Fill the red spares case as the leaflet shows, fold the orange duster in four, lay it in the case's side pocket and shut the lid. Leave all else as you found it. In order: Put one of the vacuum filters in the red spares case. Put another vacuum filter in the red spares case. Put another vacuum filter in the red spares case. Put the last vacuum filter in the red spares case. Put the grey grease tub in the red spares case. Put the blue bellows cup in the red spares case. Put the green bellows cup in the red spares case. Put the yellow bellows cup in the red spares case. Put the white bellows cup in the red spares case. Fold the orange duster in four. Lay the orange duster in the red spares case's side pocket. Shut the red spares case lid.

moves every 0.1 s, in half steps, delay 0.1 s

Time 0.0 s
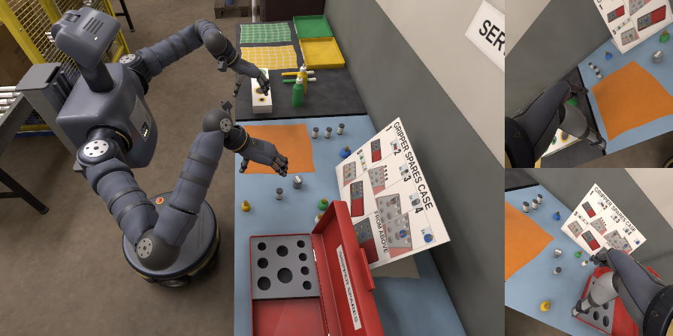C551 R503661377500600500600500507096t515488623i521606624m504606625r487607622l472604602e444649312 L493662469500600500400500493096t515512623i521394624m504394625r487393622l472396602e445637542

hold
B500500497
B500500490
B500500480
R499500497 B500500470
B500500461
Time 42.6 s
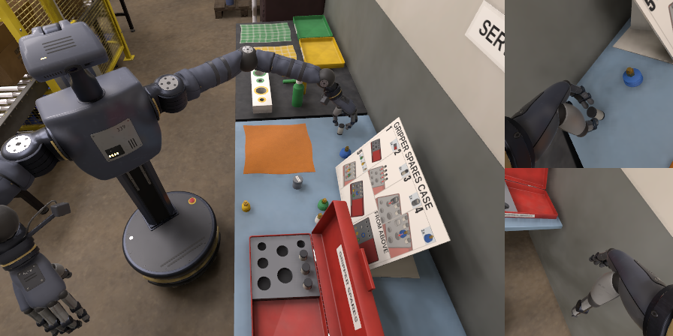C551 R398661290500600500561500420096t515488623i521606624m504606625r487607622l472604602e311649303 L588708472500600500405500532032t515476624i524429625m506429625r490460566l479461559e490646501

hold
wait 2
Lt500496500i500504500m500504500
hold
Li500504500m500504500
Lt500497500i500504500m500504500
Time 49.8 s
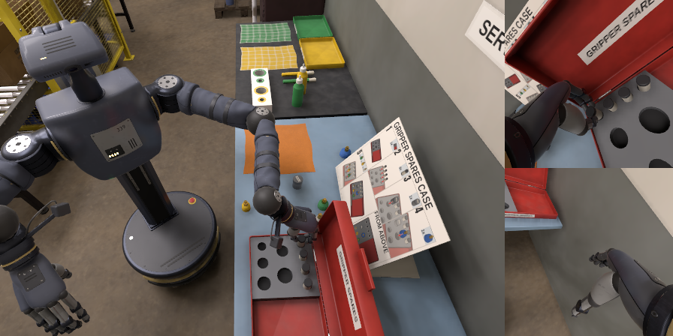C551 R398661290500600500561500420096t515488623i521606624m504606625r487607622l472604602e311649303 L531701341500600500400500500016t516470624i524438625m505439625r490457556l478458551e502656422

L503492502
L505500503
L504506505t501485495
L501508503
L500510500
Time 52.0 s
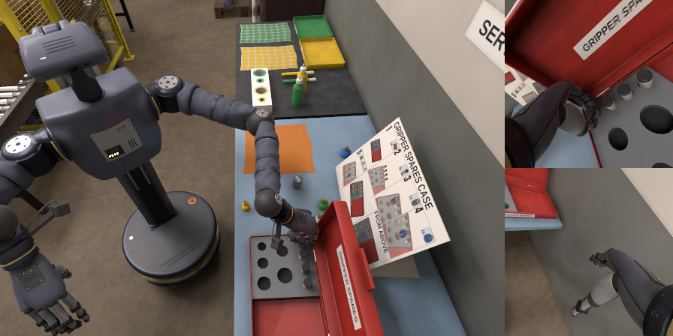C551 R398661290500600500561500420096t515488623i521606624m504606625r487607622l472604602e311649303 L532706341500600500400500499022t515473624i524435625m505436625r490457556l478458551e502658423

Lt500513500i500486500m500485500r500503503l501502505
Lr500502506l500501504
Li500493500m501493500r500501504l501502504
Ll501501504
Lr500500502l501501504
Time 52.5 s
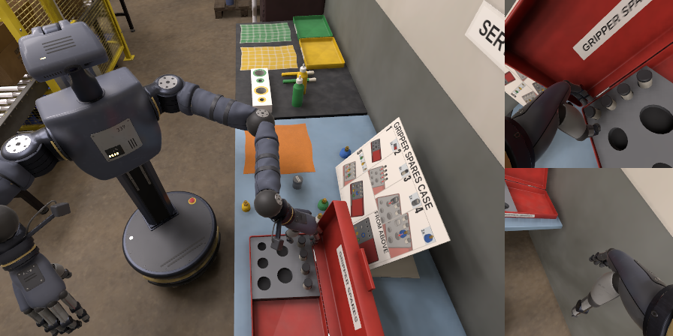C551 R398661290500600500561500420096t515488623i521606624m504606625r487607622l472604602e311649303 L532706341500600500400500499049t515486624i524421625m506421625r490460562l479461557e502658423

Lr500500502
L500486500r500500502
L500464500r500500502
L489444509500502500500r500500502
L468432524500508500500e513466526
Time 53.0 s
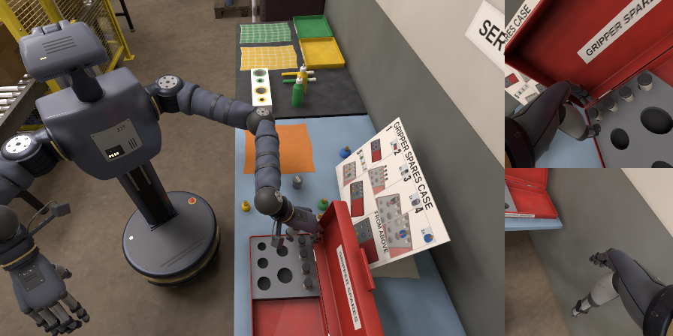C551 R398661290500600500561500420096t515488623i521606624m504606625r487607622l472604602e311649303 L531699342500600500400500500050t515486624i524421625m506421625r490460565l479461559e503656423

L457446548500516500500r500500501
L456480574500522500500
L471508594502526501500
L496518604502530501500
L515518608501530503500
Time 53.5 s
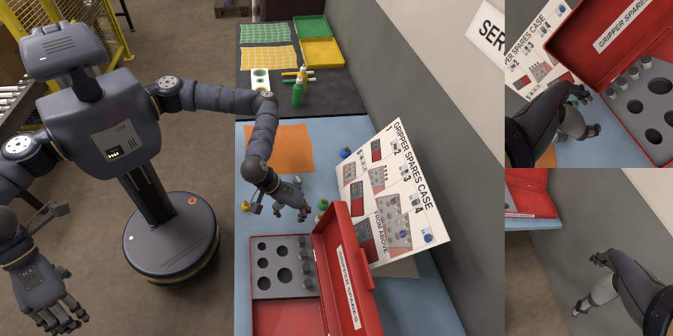C551 R398661290500600500561500420096t515488623i521606624m504606625r487607622l472604602e311649303 L523694361501600500402501521050t515486624i524421625m506421625r490460566l479461559e507654447

L524516606501530503500
L529514605502530501500
L533514603502530501500
L534514599499528502500
L531512592499526502500
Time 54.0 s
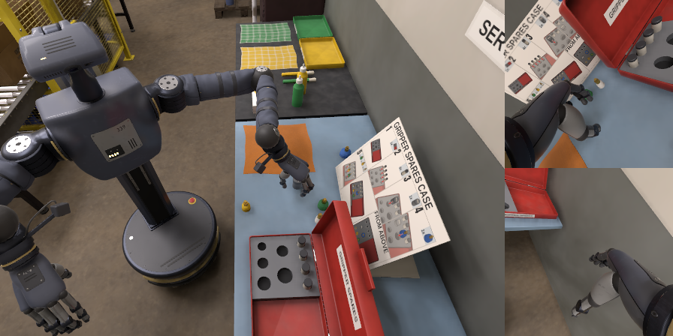C551 R398661290500600500561500420096t515488623i521606624m504606625r487607622l472604602e311649303 L531698389500600500411500546050t515486624i524421625m506421625r490460566l479461559e501651482

L527510577500520500500
L519508557500516500500
L512504535500510500500
L506502516
hold
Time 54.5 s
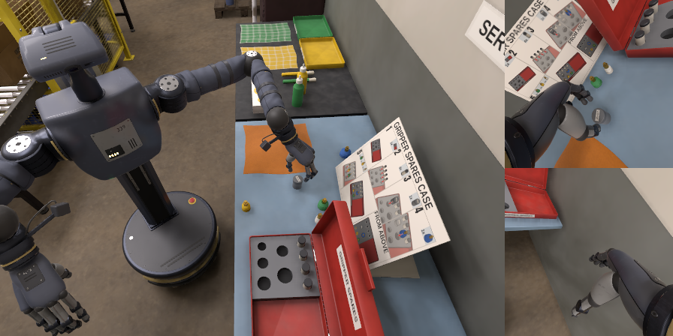C551 R398661290500600500561500420096t515488623i521606624m504606625r487607622l472604602e311649303 L535700403500600500418500557050t515486624i524421625m506421625r490460566l479461559e495647495

hold
hold
L500514500t500497500i500502500m500501500
L500526500t500491499i500504499m500504499r500500498l500499499
L500534500t500497500i500502500m500502500r500499500l500499500
L500532500t500502500i500499500r500500501l500500501
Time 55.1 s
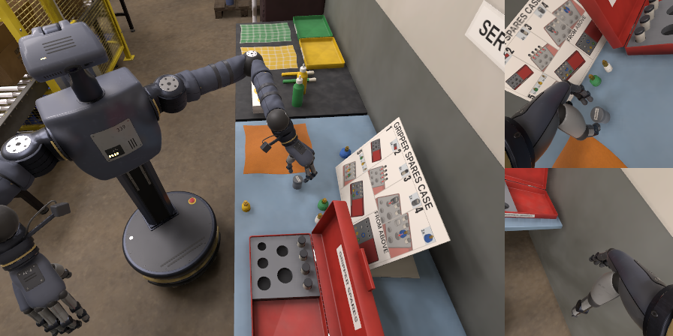C551 R398661290500600500561500420096t515488623i521606624m504606625r487607622l472604602e311649303 L535704403500600500418500557042t515481624i524424625m506423625r490460565l479461559e495648495

L500526500t500504501m500499501
L498520499
hold
L500504500
hold
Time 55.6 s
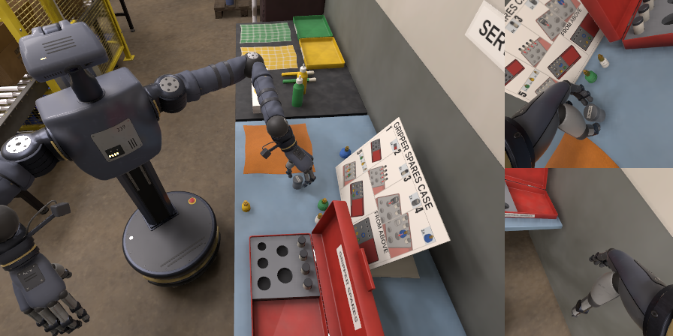C551 R398661290500600500561500420096t515488623i521606624m504606625r487607622l472604602e311649303 L535709403500600500418500557047t515484625i524422625m506422626r490460566l479461560e495649494

hold
Lt500495500i500504500m500505500
Lt500494500i500505500m500506500
Lt500494500i500505500m500506500
Lt500495500i500505500m500506500
Lt500495500i500505500m500506500
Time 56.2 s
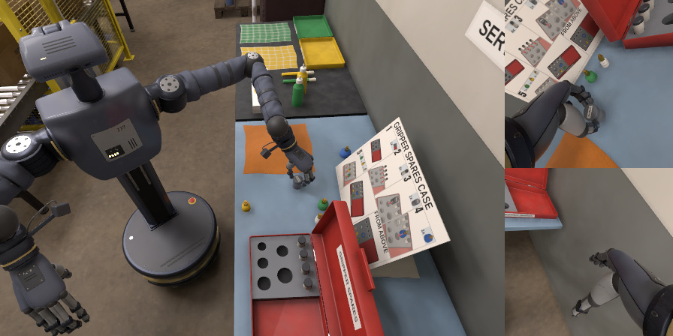C551 R398661290500600500561500420096t515488623i521606624m504606625r487607622l472604602e311649303 L535709402500600500418500557034t515478625i524428625m506429626r490460566l479461560e495649494

Lt500498499i500505500m500501499
Lt500500499i500505500m500500499
Lt500494499i500501500m500504499
Lt501487498i499503499m500507499r500500497l500499498
Lt501484497i499504499m500507498l501500497
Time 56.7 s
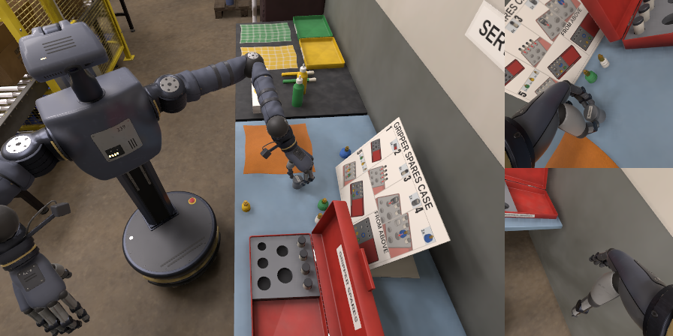C551 R398661290500600500561500420096t515488623i521606624m504606625r487607622l472604602e311649303 L535709402500600500418500557031t515477624i524431626m507431626r490460566l478461559e495649494

L500496500t501486497r500500497l501499497
L500478500i499506498m499508497r500500497l501499497
L497456493r500500497
L491440472500502500500t501486497r500500497l500500498
L484436445500506500500r500500497l500500498
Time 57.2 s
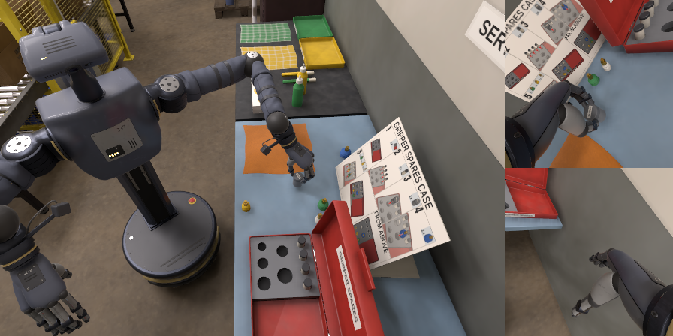C551 R398661290500600500561500420096t515488623i521606624m504606625r487607622l472604602e311649303 L535701400500600500418500557030t515476624i523431625m506432625r490460561l479460555e496648493

L479456422502508501500t501485497l500500498e534508441
L475478410502510501500r500499497l500499498e535510425
L472492403500510500500i499507499m500508498l500499498e534508416
L472498403500510500500t500485496m500509497e529510413
L472496403500510500500t500484496r499499499l500499499
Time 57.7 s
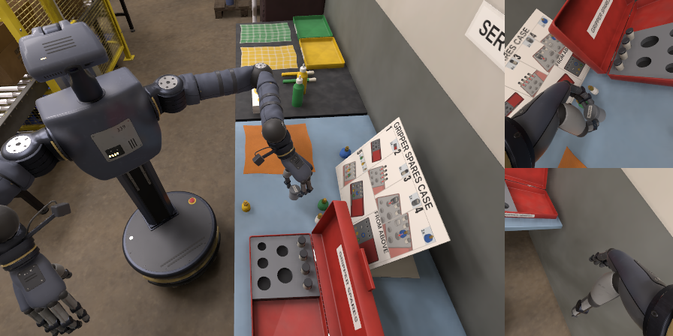C551 R398661290500600500561500420096t515488623i521606624m504606625r487607622l472604602e311649303 L528695377499600501423499564029t515476625i523431625m506432626r490459557l478459552e504651473

L471498402498510499500
L471498402498510499500r500498499
L472498403500512500500t501483496
L472496403500512500500i499508498m500510497
L471498405498510499500
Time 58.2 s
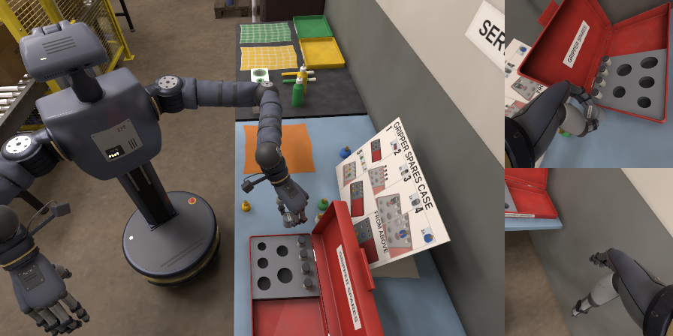C551 R398661290500600500561500420096t515488623i521606624m504606625r487607622l472604602e311649303 L521694350499600501430499572029t515476624i523431625m506432626r490457556l478458551e507654448

L477508418498508499500
L481518436498506499500
L489524463
L496524485
L499516497
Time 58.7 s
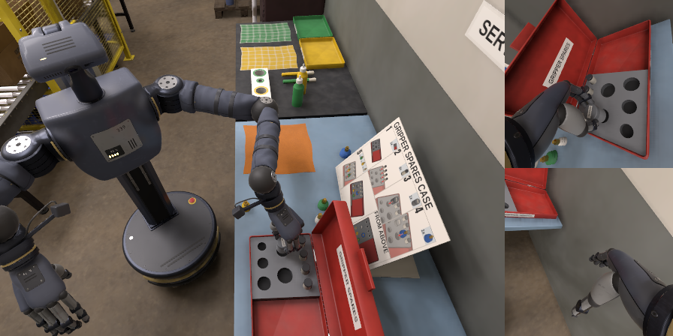C551 R398661290500600500561500420096t515488623i521606624m504606625r487607622l472604602e311649303 L517699336500600500434499575029t515476625i523431625m506432626r490457556l478458551e506656435

hold
hold
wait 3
L501498503
hold
hold
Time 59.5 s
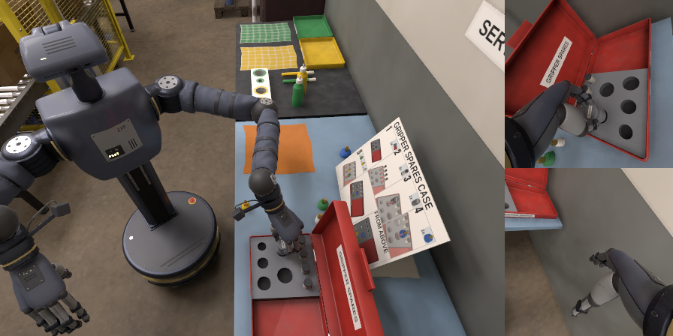C551 R398661290500600500561500420096t515488623i521606624m504606625r487607622l472604602e311649303 L517700336500600500433500575029t515476625i523431625m506432626r490457556l478458551e506657435

L500500500
hold
Lt500483495m500510496
L500502500
L500506500
L500510500e500498500
L499510502e500498500
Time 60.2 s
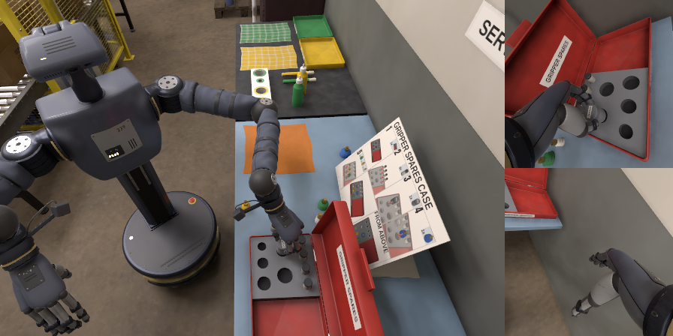C551 R398661290500600500561500420096t515488623i521606624m504606625r487607622l472604602e311649303 L517701336500600500434500575029t515476624i523432625m506432625r490457556l478458551e506657435

L499508502
L499510502
L500510500
L500512500
L500512500
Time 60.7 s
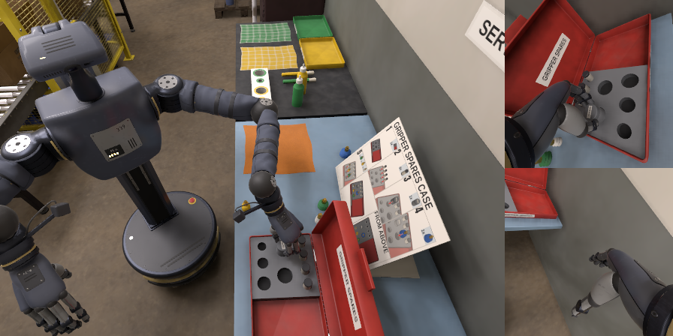C551 R398661290500600500561500420096t515488623i521606624m504606625r487607622l472604602e311649303 L517704336500600500433500575029t515476624i523432625m506432625r490457556l478458551e506658436

L500510500
L500510500
L500512500
hold
L499504502
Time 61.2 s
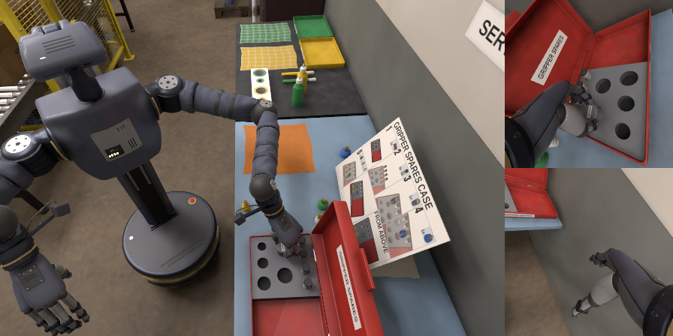C551 R398661290500600500561500420096t515488623i521606624m504606625r487607622l472604602e311649303 L517706336500600500433500575029t515476624i523432625m506432625r490457556l478458551e505659436

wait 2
Lt500487497i500506498m500508497
Lt500495499i500502499m500503499
Lt500501500i500499500m500499500
L500500500t500502500i499498500m500498500
Lt500503500i499497500m500497500
Lt500504500i500496500m500496500
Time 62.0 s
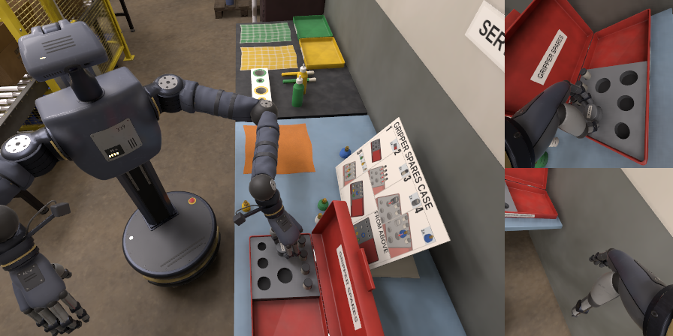C551 R398661290500600500561500420096t515488623i521606624m504606625r487607622l472604602e311649303 L517706336500600500433500575034t515479624i523429625m506429625r490457556l478458551e505659436

Lt500506500i500493500m500493500r500502504l501502502
Lt500504500r500501504l500501503
Li500497500r500502507l500502505
hold
L500496500r500500503
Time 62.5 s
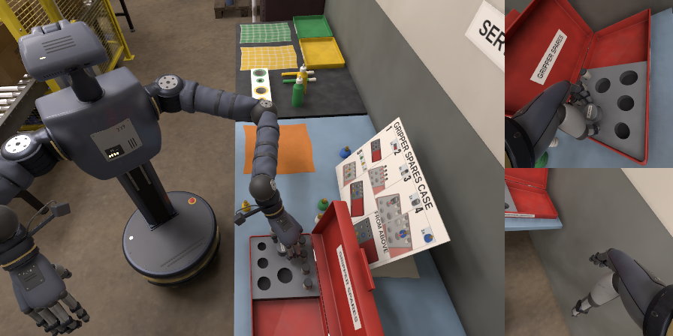C551 R398661290500600500561500420096t515488623i521606624m504606625r487607622l472604602e311649303 L517706336500600500433500575046t515484624i523423625m506422625r490460563l478460556e505659436

L500476500r500500502l500500502
L502454504r500500502
L506434523l501500502
L510428548m501500500r500500501e511464544
L516450579
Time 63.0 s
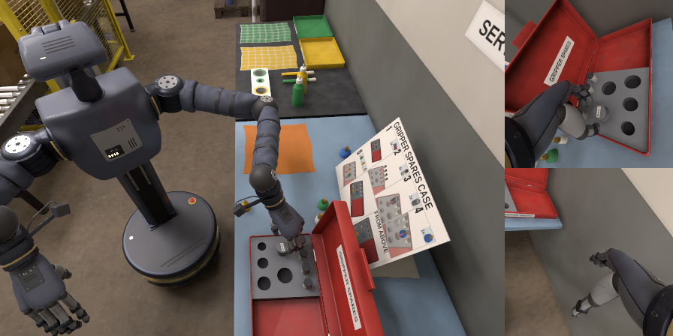C551 R398661290500600500561500420096t515488623i521606624m504606625r487607622l472604602e311649303 L518694341500600500433500575046t515484624i523423625m506422625r490460565l479461559e507654440

L521482600502498501500l500500501
L522500608
L522502608500498500500
L522500608500498500500
L522500608
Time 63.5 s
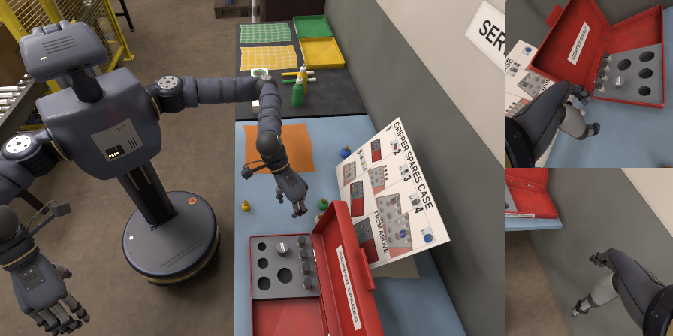C551 R398661290500600500561500420096t515488623i521606624m504606625r487607622l472604602e311649303 L524692369500600500432500573046t515484624i523423625m507422625r490460566l479461560e506652468

L522500608502498501500
L522502608
L522502608
L522500608500498500500
L522498608
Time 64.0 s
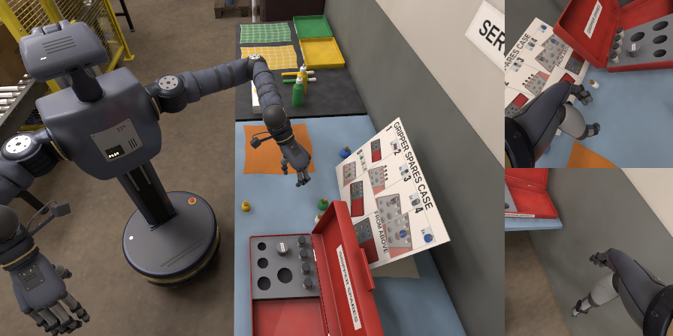C551 R398661290500600500561500420096t515488623i521606624m504606625r487607622l472604602e311649303 L529692398500600500431500572046t515484624i523423625m507422625r490460566l479461560e495647494

L525500608501498503500
L532502605501498503500
L539502602500498500500e447490558
L552502594500498500500e457492541
L566500584500498500500e473494525
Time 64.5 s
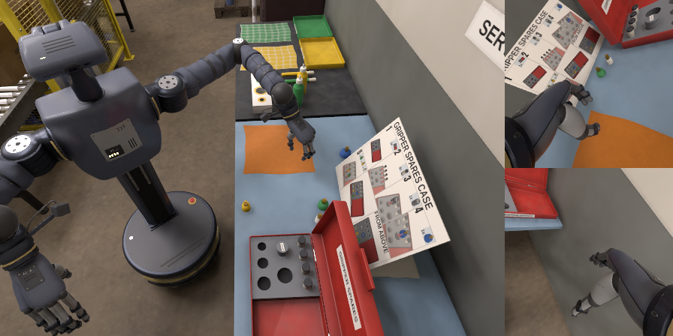C551 R398661290500600500561500420096t515488623i521606624m504606625r487607622l472604602e311649303 L539692425500600500430500571046t515484624i523423625m507422625r490460566l479461560e481642512

L581502573e494498505
L593500555500498500500e517508485
L601502536
L607500521501498498500
L609502512
